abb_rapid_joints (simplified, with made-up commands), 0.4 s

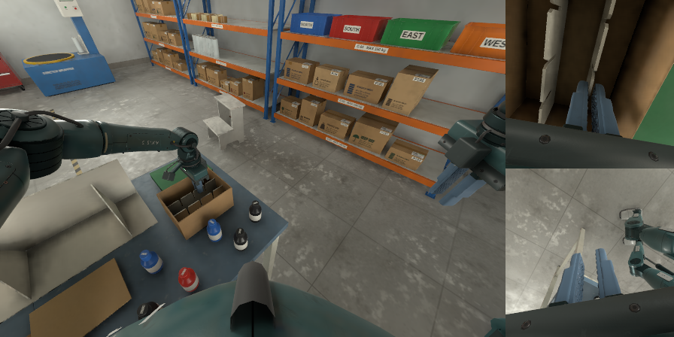R joints 113 83 -94 124 -77 104 -47, 331 -350 320, 0 0 -100, -100 0 0, 16. L joints 91 25 -123 67 -74 61 -8, 558 195 73, -1 0 -100, 72 70 -1, 7. Torso joints 453. Base. Head 0 43. Camera 112 0 586, 73 0 -68, 0 -100 0
T_ROB_R: MoveAbsJ [113.4,82.6,-94.0,124.2,-76.7,103.9,-46.9], v10, fine, tool0;
T_ROB_R: g_MoveTo 16.0;
T_ROB_L: MoveAbsJ [91.3,24.6,-123.2,66.8,-74.1,61.0,-8.3], v10, fine, tool0;
T_ROB_L: g_MoveTo 7.1;
Set_torso [452.7];
Set_base [0.0,0.0,0.0];
Set_head [0.0,42.9];

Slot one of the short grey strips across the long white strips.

T_ROB_L: MoveAbsJ [91.9,24.9,-123.1,67.3,-74.1,61.4,-8.1], v20, fine, tool0;
T_ROB_L: g_MoveTo 16.0;
Set_base [-0.1,0.1,0.0];
